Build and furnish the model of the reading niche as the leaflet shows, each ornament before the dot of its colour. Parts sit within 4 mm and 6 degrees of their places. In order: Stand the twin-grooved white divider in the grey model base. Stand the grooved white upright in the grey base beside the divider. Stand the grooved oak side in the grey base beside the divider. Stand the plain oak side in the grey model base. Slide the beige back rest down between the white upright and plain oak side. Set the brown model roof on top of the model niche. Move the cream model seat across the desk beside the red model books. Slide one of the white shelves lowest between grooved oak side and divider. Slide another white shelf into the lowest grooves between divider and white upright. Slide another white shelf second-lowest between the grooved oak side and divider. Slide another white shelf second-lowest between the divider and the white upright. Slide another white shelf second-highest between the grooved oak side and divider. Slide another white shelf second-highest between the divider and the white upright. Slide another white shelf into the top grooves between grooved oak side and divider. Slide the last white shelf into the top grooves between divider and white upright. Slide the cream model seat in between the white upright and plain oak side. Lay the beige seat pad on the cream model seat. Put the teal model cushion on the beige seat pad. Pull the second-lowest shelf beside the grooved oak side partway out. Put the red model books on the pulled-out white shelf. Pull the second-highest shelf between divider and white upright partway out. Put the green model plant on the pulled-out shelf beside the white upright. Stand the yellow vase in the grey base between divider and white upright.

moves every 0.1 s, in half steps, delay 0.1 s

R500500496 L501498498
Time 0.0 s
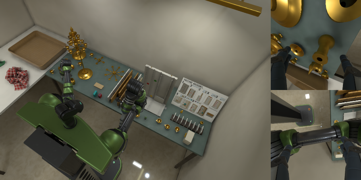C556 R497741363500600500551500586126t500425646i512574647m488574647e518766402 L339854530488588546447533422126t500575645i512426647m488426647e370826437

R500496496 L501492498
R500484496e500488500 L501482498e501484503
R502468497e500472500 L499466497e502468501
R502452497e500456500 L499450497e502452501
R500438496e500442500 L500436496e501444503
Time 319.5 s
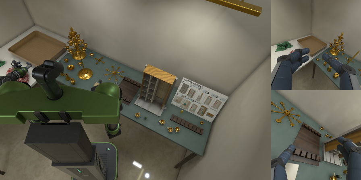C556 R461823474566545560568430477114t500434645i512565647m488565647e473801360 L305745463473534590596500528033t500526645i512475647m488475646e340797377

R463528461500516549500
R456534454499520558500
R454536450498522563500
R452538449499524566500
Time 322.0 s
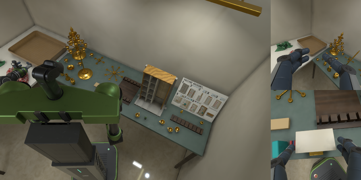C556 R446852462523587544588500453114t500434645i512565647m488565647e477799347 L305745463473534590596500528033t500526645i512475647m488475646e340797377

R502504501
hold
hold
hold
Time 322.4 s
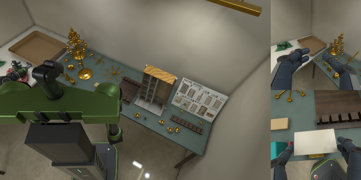C556 R446853462523587544588500453114t500434645i512565647m488565647e476799348 L305745463473534590596500528033t500526645i512475647m488475646e340797377

Rt500505500i500496500m500496500
Ri500495500m500495500
Rt500505500i500495500
Rt500505500i500495500m500495500
Rt500505500i500495500m500495500
Rt500505500i500495500m500495500
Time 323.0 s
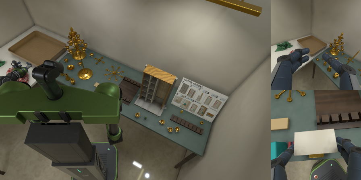C556 R446853462523587544588500453103t500440645i512560647m488560647e477799348 L305745463473534590596500528033t500526645i512475647m488475646e340797377

Rt500499500i500495500m500495500
Rt500501500i500499500m500499500
Rt500512501i500492501m500493501
Rt500523500i500486501m500486501
R501496498t500529499i500480501m500480501
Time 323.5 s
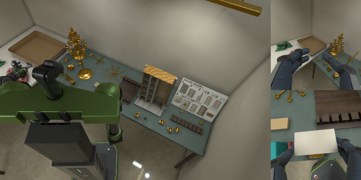C556 R446853462523587544588500453096t500443645i512556646m488556647e477799348 L305745463473534590596500528033t500526645i512475647m488475646e340797377

R501482498i500479500m500479500
R503464499t500527499i500476500m500476500
R508444498
R522434495
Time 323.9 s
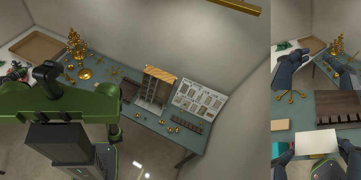C556 R446849462523587544588500453094t500445645i512556646m488556647e477799347 L305745463473534590596500528033t500526645i512475647m488475646e340797377

R557440488497500501500
R592456482496500502500
R621474477496500502500
R632486474496500502500
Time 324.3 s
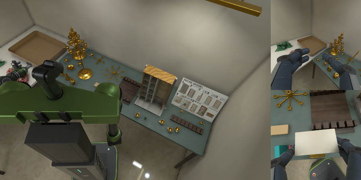C556 R456842461522588542588500453094t500445645i512556646m488556647e476799345 L305745463473534590596500528033t500526645i512475647m488475646e340797377

R636490472494500501500
R636492467
R634492466496500500500 L501500498
R635492464
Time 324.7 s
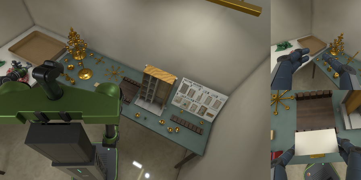C556 R478840456521589540588500453094t500445645i512556646m488556647e469798341 L305745463473534590596500528033t500526645i512475647m488475646e340797377

R635492464498502499500
R637494466
R637498466500502500500
R637504466
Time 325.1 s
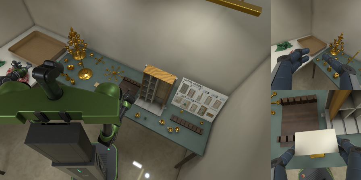C556 R503839450521589540588500453094t500445645i512556646m488556647e462799347 L305745463473534590596500528033t500526645i512475647m488475646e341797377

R637508466503502499500
R635510462
R633512458504502498500
R632514455504500498500
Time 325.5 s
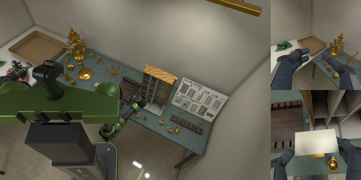C556 R523841445521589541588501452094t500445645i512556646m488556647e464800354 L305745463473534590596500528033t500526645i512475647m488475646e341797377

R630516451504500498500
R629516449503500495500
R623518450
R617518456502502497500
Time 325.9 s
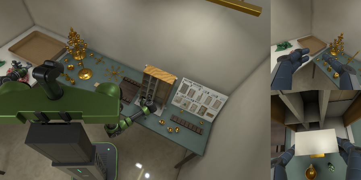C556 R544844438522588543588501453094t500445645i512556646m488556647e472801362 L305745463473534590596500528033t500526645i512475647m488475646e341797377

R601518471502502497500
R578516488
R548510499
R526504504
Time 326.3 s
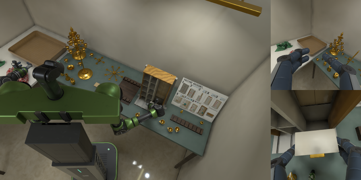C556 R561847434523587544588501452094t500445645i512556646m488556647e484800367 L305745463473534590596500528033t500526645i512475647m488475646e341797377

R508500505
hold
hold
hold
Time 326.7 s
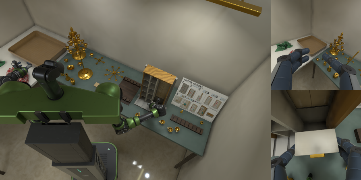C556 R562847435524587544588500452094t500445645i512556646m488556647e485799368 L305745463473534590596500528033t500526645i512475647m488475646e341797377

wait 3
R497496498
hold
hold
R498498499
hold
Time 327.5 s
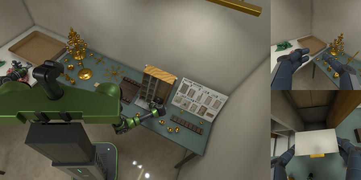C556 R562847435524587544588500452094t500445645i512556646m488556647e485800368 L305745463473534590596500528033t500526645i512475647m488475646e341797377

hold
R505502508
R508504517500502500500
R514504527
R515502528
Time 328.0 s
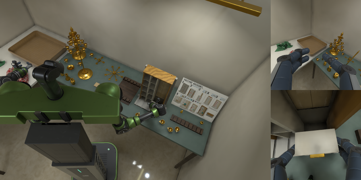C556 R563848437524587543587500451094t500445645i512556646m488556647e487799369 L305745463473534590596500528033t500526645i512475647m488475646e341797377

R513500525
R508502514
hold
hold
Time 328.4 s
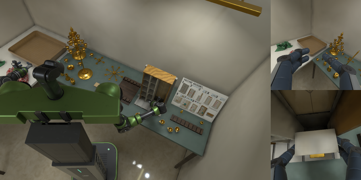C556 R565849441524587543587500451094t500445645i512556646m488556647e489799370 L305745464473534590596501528033t500526645i512475647m488475646e341797377

hold
R499500497t500520500i500482501m500482501
Rt500507501i500494501m500494501
R499500494t500499500i500501500m500501500
Rt500498500i500502500m500502500
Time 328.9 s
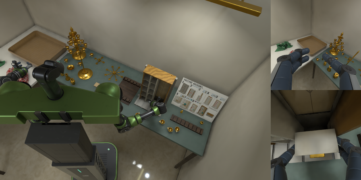C556 R565849441524587543587500451095t500444645i512557647m488557647e489799370 L305745463473534590596500528033t500526645i512475647m488475646e341797377

R497502493t500497500i500503500m500503500
R495502492t500496500i500504500m500504500
R489508479t500492500i500506500m500506500
R482514465501500498500t500494500i500503500m500503500
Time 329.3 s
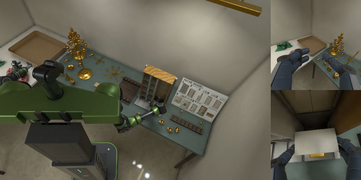C556 R564849440524587543587500451103t500440645i512560647m488561647e488799370 L305745463473534590596500528033t500526645i512475647m488475646e341797377

R480522450505500496500
R486528444514500492500
R506528449528500485500
R527526458540500478500
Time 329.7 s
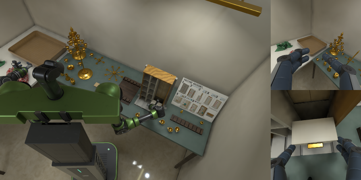C556 R562853433526584547587500451110t500435645i512563647m488563647e482800366 L305745463473534590596500528033t500526645i512475647m488475646e341797377

R542522467548498473500t500501500
R548522473551498471500
R549522474551500471500
R547520478548500473500
